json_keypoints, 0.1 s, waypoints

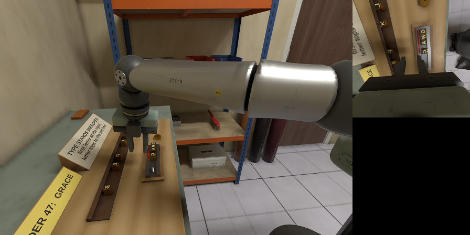R 732 -124 87, 8 -13 -99, -99 6 -9, 29. Camera 653 271 376, -8 -89 -44, -99 10 -2
{"arm": {"points": [721.8, -108.2, 205.7, 756.2, -125.9, 89.5, 707.1, -122.9, 85.0]}}

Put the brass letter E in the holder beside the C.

{"arm": {"points": [717.5, -100.4, 199.8, 773.5, -104.5, 90.5, 730.4, -133.0, 82.0]}}
